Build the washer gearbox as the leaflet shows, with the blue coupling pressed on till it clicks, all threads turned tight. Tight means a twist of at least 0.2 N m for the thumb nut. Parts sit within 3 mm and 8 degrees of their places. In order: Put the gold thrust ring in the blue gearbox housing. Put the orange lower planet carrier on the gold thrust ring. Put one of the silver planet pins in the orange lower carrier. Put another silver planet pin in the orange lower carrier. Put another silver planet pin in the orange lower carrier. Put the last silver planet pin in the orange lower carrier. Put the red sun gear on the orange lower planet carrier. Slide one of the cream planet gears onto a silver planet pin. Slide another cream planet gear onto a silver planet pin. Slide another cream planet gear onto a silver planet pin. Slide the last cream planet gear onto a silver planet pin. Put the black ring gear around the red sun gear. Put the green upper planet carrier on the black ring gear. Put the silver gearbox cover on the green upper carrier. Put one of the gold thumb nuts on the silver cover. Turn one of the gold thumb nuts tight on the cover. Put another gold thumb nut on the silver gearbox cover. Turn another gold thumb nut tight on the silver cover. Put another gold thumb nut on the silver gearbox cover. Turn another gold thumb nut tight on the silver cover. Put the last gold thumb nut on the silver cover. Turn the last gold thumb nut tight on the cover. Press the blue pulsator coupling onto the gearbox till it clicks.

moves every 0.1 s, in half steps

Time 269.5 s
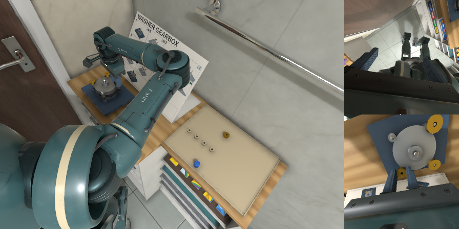C555 R452652392501600500440500580023e508585344 L353561321500600500600500501110e297542286

R503500506502612502500
R503500506502614502500
R503500506502616500500
R502500504502606500500
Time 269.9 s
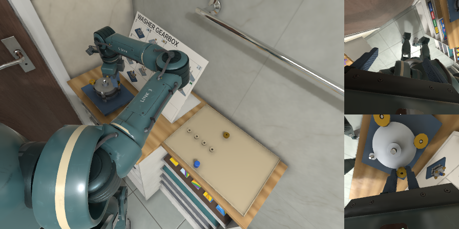C555 R452652392501600500518500598023e508585344 L353561321499600500600501501110e297542286

R502500504502566500500e502492498
R502500504502526500500
hold
hold
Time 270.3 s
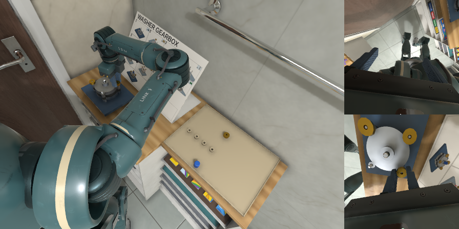C555 R452652392501600500537500593023e508584344 L353561321500600500600500501110e297542286

R502500502502500500510
R502500502502498500509
R502500502502498500500
hold
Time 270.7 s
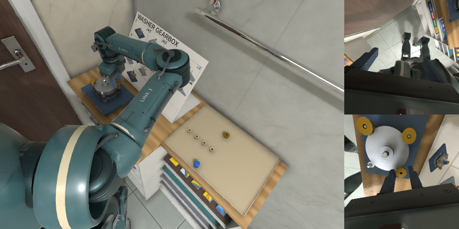C555 R453653392501600501537499593032e508584344 L353561321499600500600501501110e297542286

R500500500500492500500
R500500500500454500500
R500500500500412498500
R500500500500390498500
